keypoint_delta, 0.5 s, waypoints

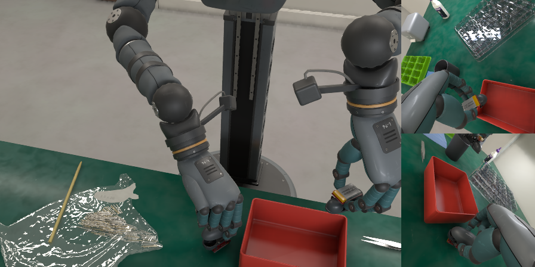R 27 603 450, -1 99 -14, 62 -10 -78, 15, tips 15 26 124, 15 66 126, 6 45 63, -10 42 56, -22 42 51. L 209 483 419, -15 97 22, -48 -26 84, 17, tips 15 -29 124, 24 -61 126, 6 -62 125, -10 -43 56, -22 -42 51. Camera 651, 0 66 75, 100 1 0

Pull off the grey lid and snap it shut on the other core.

R500508500509499489491501511t501509498i501491498m500500500r500500500l501500500 L499499501508504487494496512t501491498i499505498m500504498r500500500l501501501
